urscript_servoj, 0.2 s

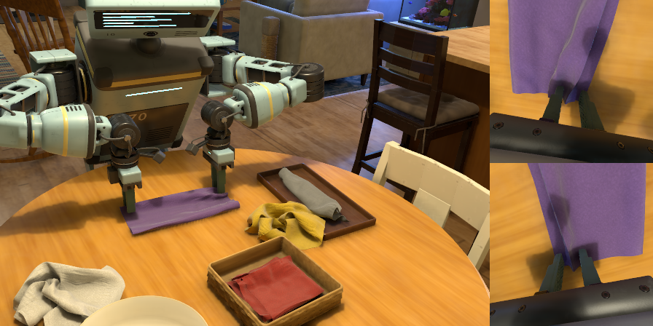R joints 130 44 -102 130 88 -81 -1, 400 -162 22, 1 0 -100, 100 -7 1, 26. L joints 130 30 -100 123 84 -81 -1, 420 89 23, 9 0 -100, -99 7 -9, 26. Torso joints 291. Base. Camera 1450 -469 717, -75 47 -47, 51 86 5
servoj([2.2762, 0.7723, -1.7757, 2.2611, 1.5364, -1.4171, -0.0197]) # right
rq_move(195) # right
servoj([2.2635, 0.5270, -1.7518, 2.1515, 1.4701, -1.4176, -0.0118]) # left
rq_move(195) # left
set_torso([0.291])
set_base([0.000, 0.000, 0.0000])

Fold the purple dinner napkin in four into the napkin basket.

servoj([2.2951, 0.7704, -1.7766, 2.2723, 1.5571, -1.4188, 0.0163]) # right
servoj([2.2654, 0.5267, -1.7333, 2.1247, 1.5437, -1.4314, -0.0746]) # left
set_torso([0.295])
set_base([0.000, 0.000, -0.0001])
